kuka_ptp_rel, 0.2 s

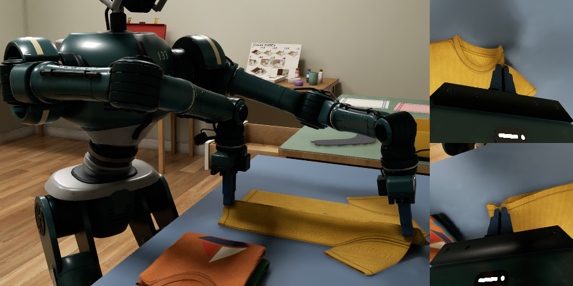R joints 94 -14 -105 96 -87 73 81, 268 144 853, 0 0 -100, -47 88 0, 4. L joints 68 38 -62 66 59 -88 -129, 610 328 853, 17 10 -98, 48 -88 -1, 4. Torso joints 354. Base. Camera 1074 -541 1262, -76 60 -25, 62 78 1

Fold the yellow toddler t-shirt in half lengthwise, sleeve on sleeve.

R: PTP_REL {A1 1.49, A2 0.01, A3 2.09, A4 0.19, A5 1.61, A6 1.57, A7 -0.07}
R: GRIP(1.2)
L: PTP_REL {A1 1.25, A2 0.63, A3 0.59, A4 1.17, A5 0.53, A6 -2.03, A7 0.06}
L: GRIP(0.7)
